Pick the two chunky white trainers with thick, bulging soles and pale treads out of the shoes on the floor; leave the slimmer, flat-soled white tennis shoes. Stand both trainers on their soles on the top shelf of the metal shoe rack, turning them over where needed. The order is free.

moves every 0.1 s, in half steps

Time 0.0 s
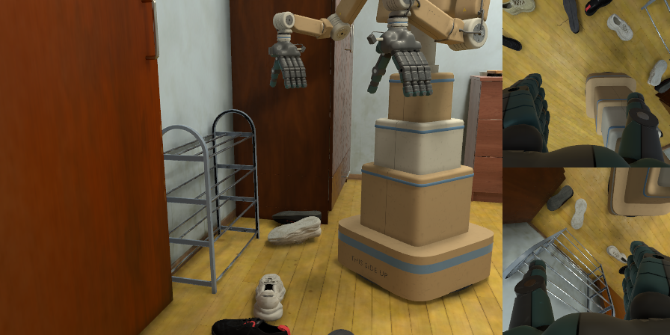C513 R536521762500600499549499413156t500404681i543593684m514593684r486593684l457593684e604458810 L611521605500600500451500587156t500597680i543407683m514407683r486407683l457407683e682480641

R502496500 L502498500
R500498490500506500500t500506500i500494500m500494500r500494500l500494500 L500496498500500502500
R497502472498514498500t500511500i500489500m500489500r500489500l500489500 L496490496498500504500
R494506456496522496500t500511500i500489500m500489500r500489500l500489500 L494488492
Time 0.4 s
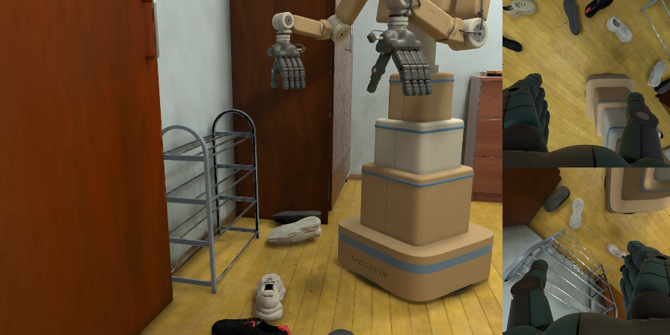C513 R535521760501600499545498411153t500409681i543587684m514587684r486587684l457587684e603460807 L610521605499600500451500587156t500597680i543407683m514407683r486407683l457407683e682480641

R490508446496528494500t500506500i500498500m500498500r500498500l500498500 L492488492498500504500
R487508440496532494500t500506502i500498501m500498501r500498501l500498501 L492488492496500506500
R487508434496534494500t500500499i500498500m500498500r500498500l500498500 L492486494496500506500
R487510434496536492500t500502498 L492484494498500506500
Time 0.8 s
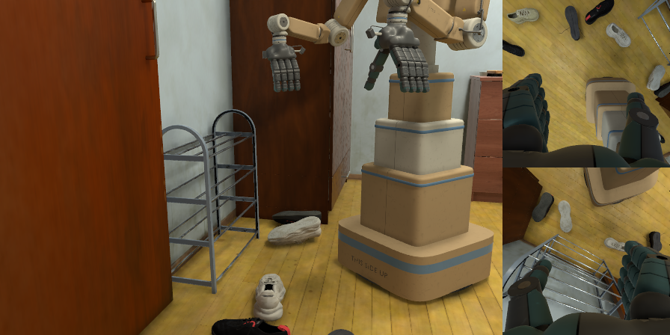C513 R532524745506600494519493402140t500416682i543581684m514581684r486581684l457581684e599465795 L607518603495600498451500587156t500597680i543407683m514407683r486407683l457407683e681480640

R487510432496536492500t500501498 L492484492498500506500
R487510430496536494500t500501500i500501500m500501500r500501500l500501500 L490484492496500506500
R487508432494536494500t500513503i500495501m500495501r500495501l500495501 L488484493496500506500
R487508432494536494500t500501499i500499499m500499499r500499499l500499499 L488482493496500506500
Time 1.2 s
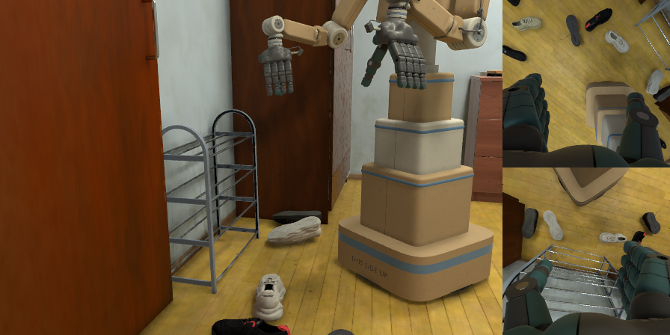C513 R529527730510599489491489401133t500421682i543579685m514579685r486579685l457579685e595468781 L605515602491599495451500587156t500597680i543407683m514407683r486407683l457407683e681480639

R487510434494534494500t500507501i500498500m500498500r500498500l500498500 L488482491496500506500
R487510432494534494500t500514502i500496501m500496501r500496501l500496501 L486482491496500508500
R485510435496536492500t500496499i500501500m500501500r500501500l500501500 L486480491496500508500
R485508433496536492500 L486480491496500508500
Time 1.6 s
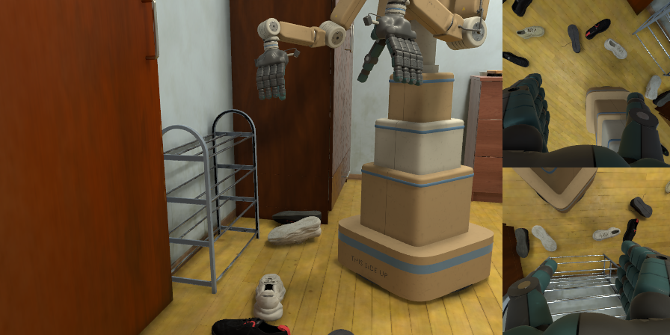C513 R526530717512598483467488406124t500427683i543577685m514577685r486577685l457577685e590469770 L601512600486599493451500587156t500597680i543407683m514407683r486407683l457407683e680479638

R487510432494536494500i500503499m500503499r500503499l500503499 L484480489494500508500
R487510434494534494500 L485480489494500508500
R487508434496534494500 L486480491496500508500
R487508432496536494500 L488482491496500508500
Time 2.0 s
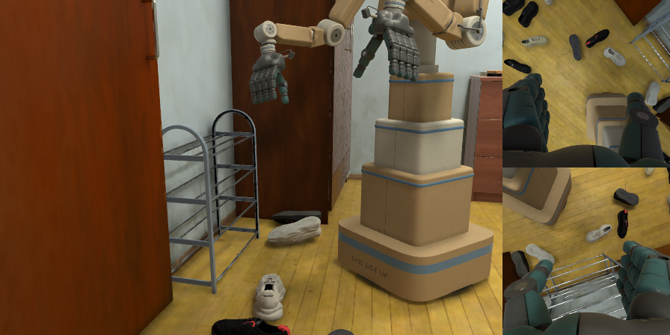C513 R522533702512597477443488419135t500419681i543579684m514579684r486579684l457579684e587468759 L597508597481597489451500587156t500597680i543407683m514407683r486407683l457407683e679479637

R489510434494536494500 L488482491496500508500
R489508434494536494500 L486480491496500508500
R489506434494536494500 L486480493496500508500
R489508432496536494500 L488482493496500506500
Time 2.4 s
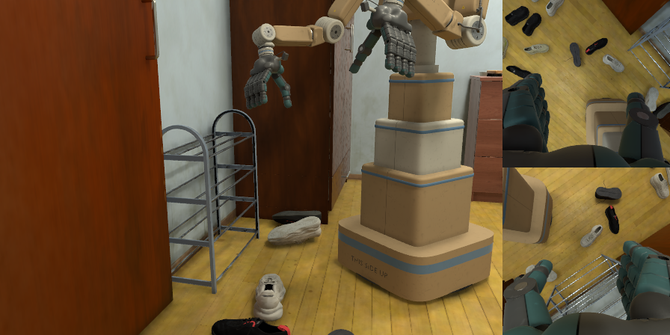C513 R519536686511595470420490441135t500418681i543580684m514580684r486580684l457580684e584465749 L593504595475596486451499587156t500597680i543407683m514407683r486407683l457407683e678479636

R489508434496534494500 L490484492496500506500
R489506434494534496500 L490484492496500506500
R489506434494536496500 L490484492496500506500
R489506436494536494500 L490484494496500506500
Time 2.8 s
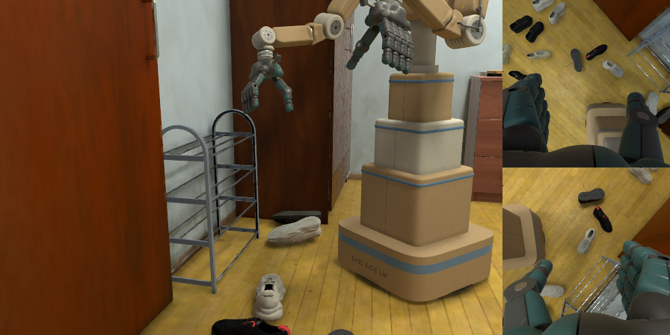C513 R516538671507593465407493465135t500418681i543580684m514580684r486580684l457580684e582462740 L590501593470594484451500587156t500597680i543407683m514407683r486407683l457407683e677478635

R491504436494536494500 L490486494496500506500
R491504438494534496500 L490486494496500506500
R493504438494534496500 L490486494498500506500
R494502446496532496500 L492486496498500504500
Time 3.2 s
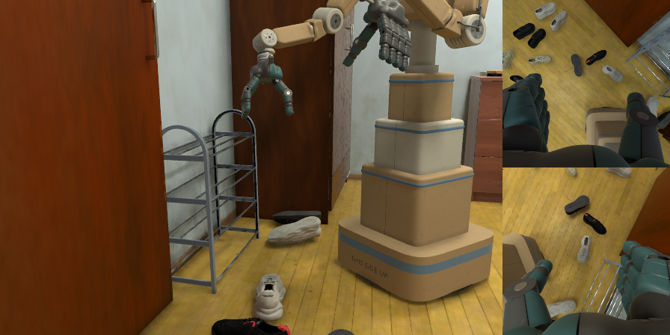C513 R514540657501592460401497490135t500418681i543580684m514580684r486580684l457580684e580457730 L588499592467592482451499587156t500597680i543407683m514407683r486407683l457407683e677478634

R496500452496528496500 L492488496496500504500
R496498460496524498500 L492488496496500506500
R499498468496520498500 L492488496
R501496480498514498500 L496490498498500502500
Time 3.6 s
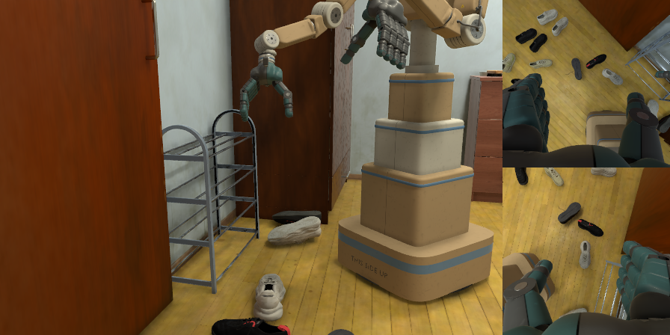C513 R513541648497591458400500507135t500418681i543580684m514580684r486580684l457580684e578453723 L586497590464591480451500587156t500597680i543407683m514407683r486407683l457407683e676478633

R502494492498506500500
R504494502 L502496504500500502500
hold
L502496502
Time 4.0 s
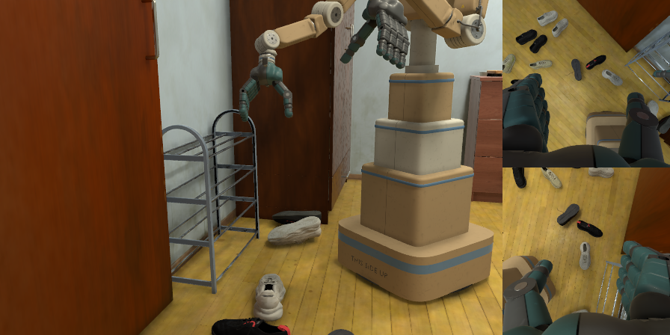C513 R512541647496591458400500509135t500418681i543580684m514580684r486580684l457580684e578452722 L586497591463591480451499587156t500597680i543407683m514407683r486407683l457407683e677478634

R504496504 L500498500
R504502504e490492490 L500504500e492504494
R504508504e492502492 L500510502e492512496
R504514504e492510492 L502518504e492520496
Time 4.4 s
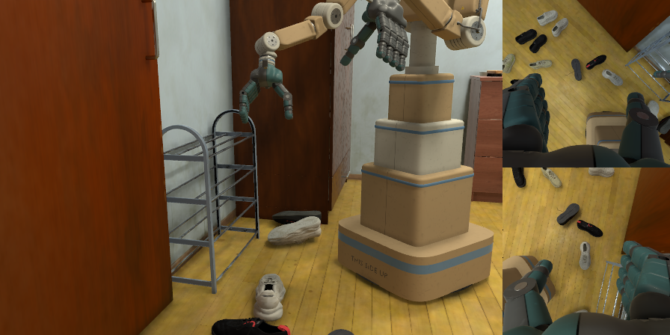C513 R512543647496591458400500509135t500418681i543580684m514580684r486580684l457580684e578454722 L586499590463591480451499587156t500597680i543407683m514407683r486407683l457407683e677479633

R504520504e492516492 L502522502e492524494
R504526504e492522492 L502528502e494530494
R504534504e492526492 L502534502e494536494
R504538502e490528490 L502540502e494540496
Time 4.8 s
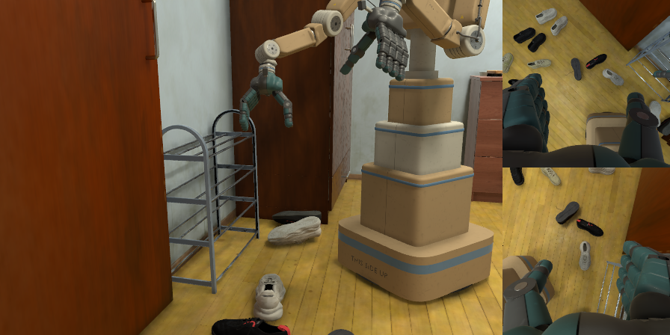C513 R512550647496591458400500509135t500418681i543580684m514580684r486580684l457580684e578461722 L586505591463591480451499587156t500597680i543407683m514407683r486407683l457407683e677486633

R504544504e487526489 L502546502e496542498
R504542504e487526489 L500546502e496540498
R504540504e490528490 L500544502e494540496
R506536504e494534492 L502538502e492540494
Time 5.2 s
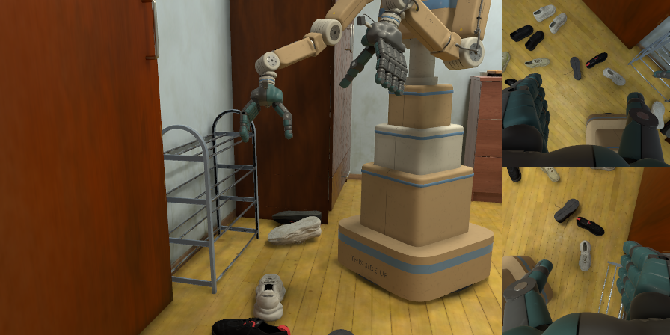C513 R512562647497591458400500509135t500418681i543580684m514580684r486580684l457580684e577469722 L586517591463591480451499587156t500597680i543407683m514407683r486407683l457407683e677496634

R506534504e494536494 L502536502e492538494
R506534502e494534492 L502536502e492538494
R504534502500500500500e492532492 L502538502e494540494
R504536504e492534492 L502538502e494540494
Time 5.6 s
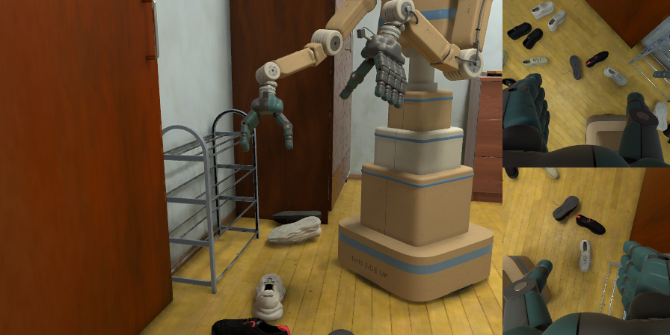C513 R513570647497591458400500509135t500418681i543580684m514580684r486580684l457580684e578479722 L586526591463591480451499587156t500597680i543407683m514407683r486407683l457407683e677505634

R504536504e492536494 L502538502e492540492
R504538504e494536494 L500538502e492540492
R504536502e494538494 L500538502e492540492
R504538504e494538494 L502540502e494540494
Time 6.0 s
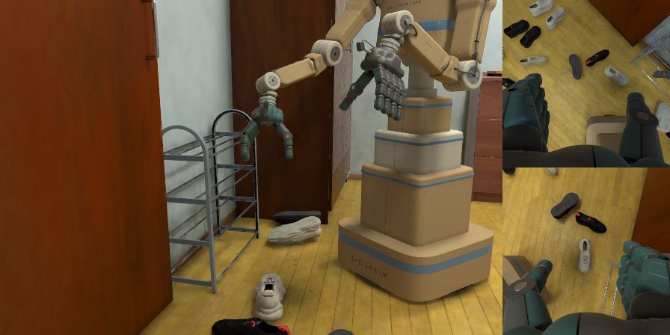C513 R513580647497591458400500509135t500418681i543580684m514580684r486580684l457580684e578490723 L586535591463591480451499587156t500597680i543407683m514407683r486407683l457407683e677514634

R504536504e494538494 L502538502e494540494
R504534502e492536494 L502536502e492540492
R504534502e494538494 L502536502e492540492
R504536504e494538496 L502538500500500498500e492540492
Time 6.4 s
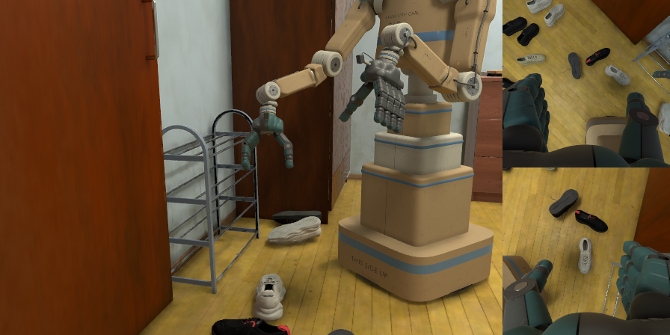C513 R513587647497591458400500509135t500418681i543580684m514580684r486580684l457580684e578500723 L586543591463591480451499587156t500597680i543407683m514407683r486407683l457407683e677523633

R504536504500500500500e492538496 L500538500e492538492
R502536502e492538494 L500536502500500500500e494540494
R502538502e492540494 L502540502e498542494
R502538502e492540496 L502540502e496542494
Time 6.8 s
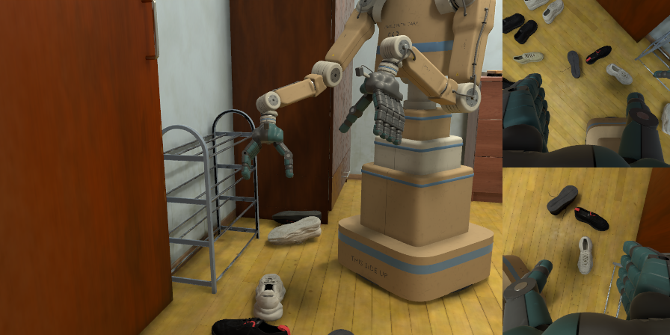C513 R513598648497591458400500509135t500418681i543580684m514580684r486580684l457580684e578511724 L586553591464591480451500587156t500597680i543407683m514407683r486407683l457407683e677532633

R504536502e494542496 L502538502e496542494
R504534502e494542496 L502536502e494542492
R504538502e494540496 L502538502e496540492
R502538502e492540496 L502538502e496540492
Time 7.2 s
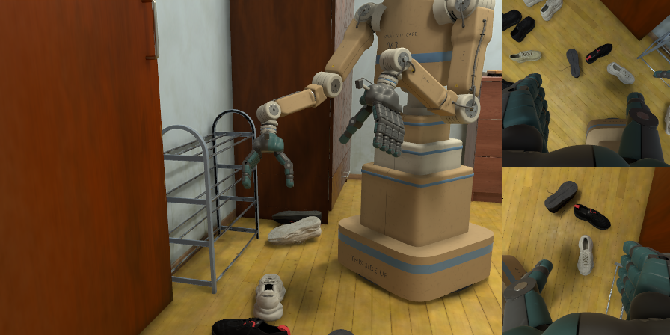C513 R513607648497591458400500509135t500418681i543580684m514580684r486580684l457580684e579522724 L586562591464591480451500587156t500597680i543407683m514407683r486407683l457407683e677541632

R502534502e494542496 L500536500e494540492
R502536502e494542496 L500536500e494540492
R502536502e494542496 L500534502e494540492
R502536502e494542496 L502536502e496542492
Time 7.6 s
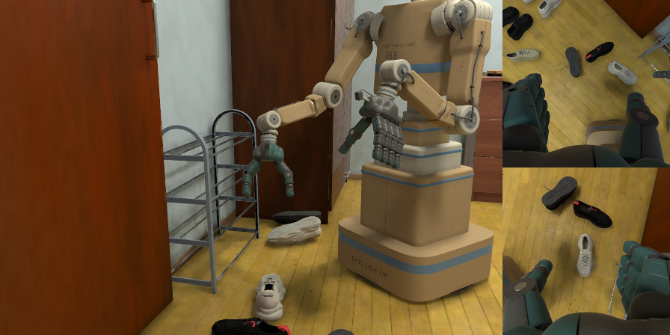C513 R513614648497591458400500509135t500418681i543580684m514580684r486580684l457580684e579533725 L586570591464591480451500587156t500597680i543407683m514407683r486407683l457407683e677551632

R502536502e494544496 L502538502e496542492
R504540502e494544496 L502540502e496542494
R502536502e494542496 L500538502e494540492
R502534502e494542496 L500534502e494540490
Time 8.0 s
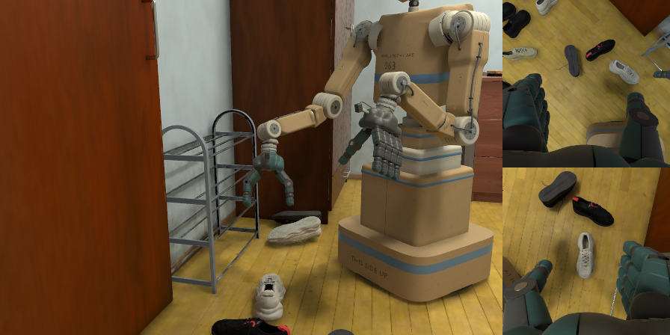C513 R513624648497591458400500509135t500418681i543580684m514580684r486580684l457580684e579544726 L586580591464591480451500587156t500597680i543407683m514407683r486407683l457407683e677560631

R502536500e492542496 L500536502e496540492
R502536500e494544496 L502538500e496542492
R500534500e494546498 L502536500e496542490
R502536502e494546498 L500536502e496542490
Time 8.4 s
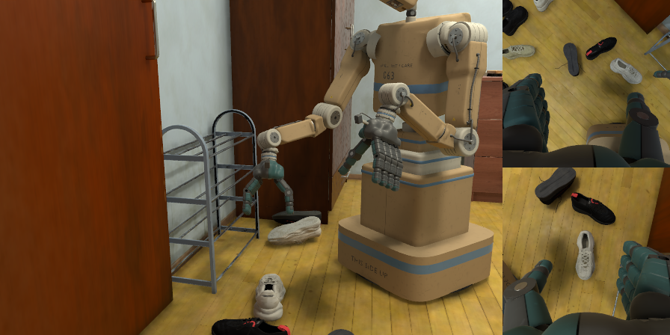C513 R513633648497591458400500509135t500418681i543580684m514580684r486580684l457580684e580555726 L586588591464591480451500587156t500597680i543407683m514407683r486407683l457407683e677569630

R502536502e494546498 L500536502e494542492
R502530500e494546498 L500532500e493542488
R500524500e494546498 L500524500e491540484
R500518500e494536498 L500518502e491532486
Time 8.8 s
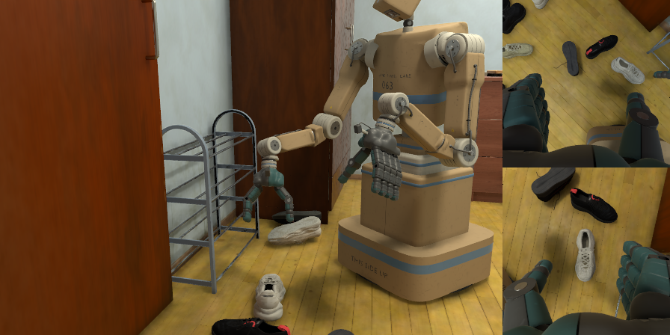C513 R513640648497591458400500509135t500418681i543580684m514580684r486580684l457580684e580566727 L586595591464591480451500587156t500597680i543407683m514407683r486407683l457407683e676578628

R500510500e494520496 L500512502e496520492
R500502498e492506496 L500504500e496508496
R500498500
L502498500500500500500
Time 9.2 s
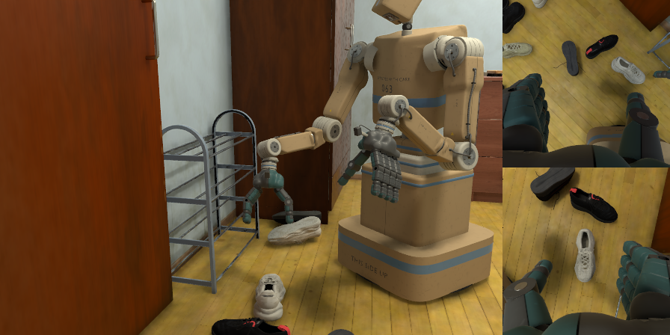C513 R513641648496591458400500509135t500418681i543580684m514580684r486580684l457580684e580569727 L586596591464591480451500587156t500597680i543407683m514407683r486407683l457407683e676581627

hold
hold
L500500502
R502500502 L500502502
R502508502e496506496 L502508502e498510500
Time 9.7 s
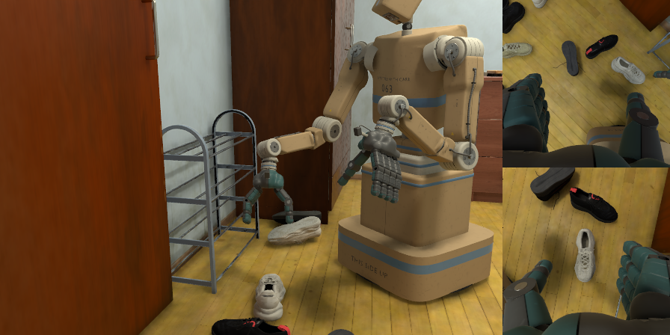C513 R513641648497591458400500509135t500418681i543580684m514580684r486580684l457580684e579569727 L586597591464591480451500587156t500597680i543407683m514407683r486407683l457407683e676581627

R504522502e496522496 L502520502e498522496
R504534502e496538498 L502532502e498534494
R504542502e494546498 L500542502500500500500e498542494
R502550502e494548496 L502550502e500544498
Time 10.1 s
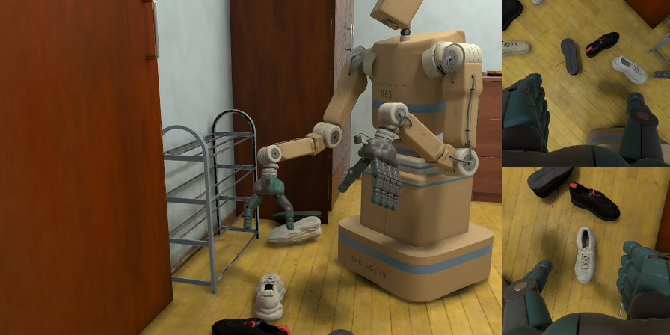C513 R513649648497591458400501509135t500418681i543580684m514580684r486580684l457580684e580577727 L586604591464591480451500587156t500597680i543407683m514407683r486407683l457407683e677588627

R502552502500500500500e492546496 L502550500e500544498
R502544502e492546496 L502544500500500500500e498542494
R502538502500500500500e494546498 L500538502e496542492
R502536502e494546498 L502534502e496542490
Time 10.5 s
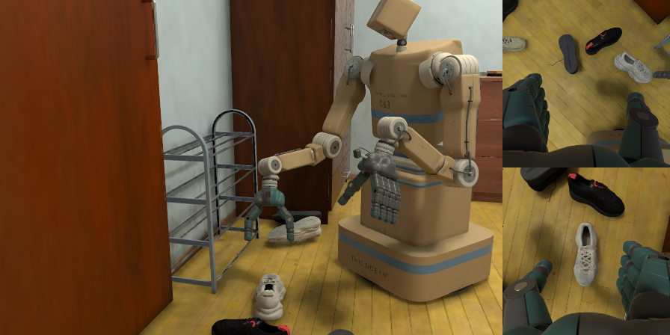C513 R514660648497591459400501509135t500418681i543580684m514580684r486580684l457580684e580588728 L586615591464591480451500587156t500597680i543407683m514407683r486407683l457407683e677597627

R502538502e494546498 L502538502e496542490
R502538500e492546498 L500540502e496542492
R500536500e492546498 L500536502e496542490
R500534500e492546498 L502534500e495542488
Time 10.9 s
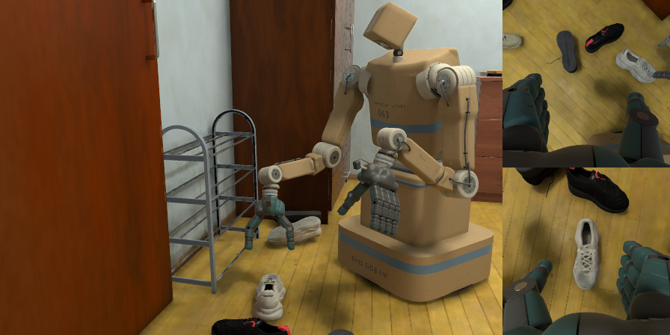C513 R514669648497591459400501509135t500418681i543580684m514580684r486580684l457580684e580599728 L586624591464591480451500587156t500597680i543407683m514407683r486407683l457407683e678607625

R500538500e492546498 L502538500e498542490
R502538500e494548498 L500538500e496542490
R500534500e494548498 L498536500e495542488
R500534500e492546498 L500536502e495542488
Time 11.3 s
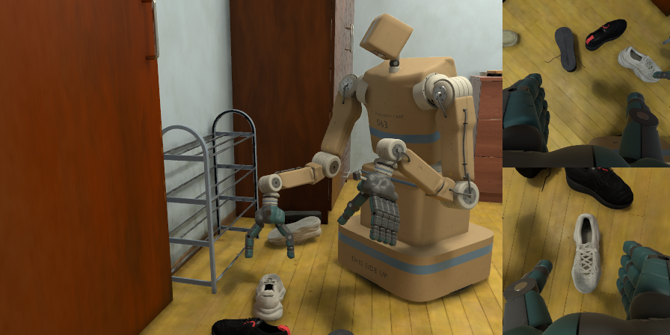C513 R514677648497591459400501509135t500418681i543580684m514580684r486580684l457580684e579610729 L586633591464591480451500587156t500597680i543407683m514407683r486407683l457407683e678616623

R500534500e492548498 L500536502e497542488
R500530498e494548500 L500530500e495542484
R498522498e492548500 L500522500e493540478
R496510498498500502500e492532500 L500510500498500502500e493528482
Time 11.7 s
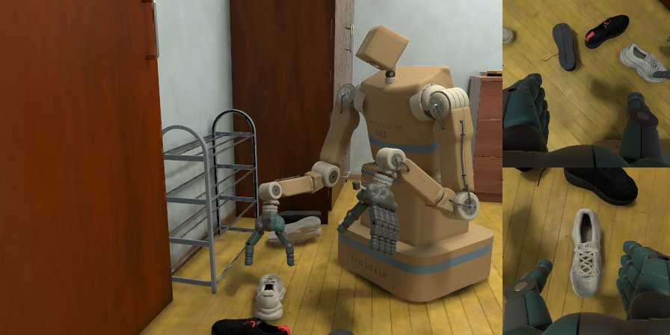C513 R513684648497591459400501509135t500418681i543580684m514580684r486580684l457580684e579621729 L586640591464591480451500587156t500597680i543407683m514407683r486407683l457407683e677625620

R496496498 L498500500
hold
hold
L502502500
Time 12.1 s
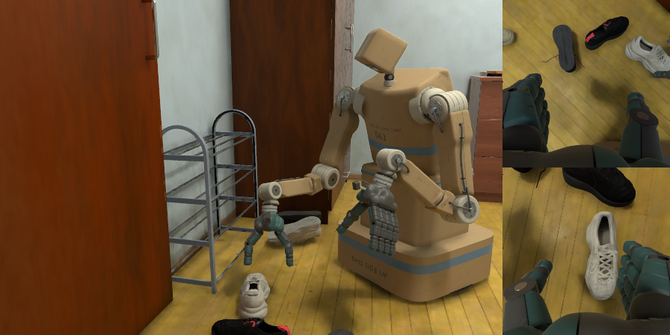C513 R513684648496591458400500509135t500418681i543580684m514580684r486580684l457580684e578622730 L586640591463591479451500587156t500597680i543407683m514407683r486407683l457407683e677626619

hold
R494500500t500503500i500497500m500497500r500497500l500497500
R472504499500498500500t500504500i500496500m500496500r500496500l500496500
R450512496t500504500i500496500m500496500r500496500l500496500
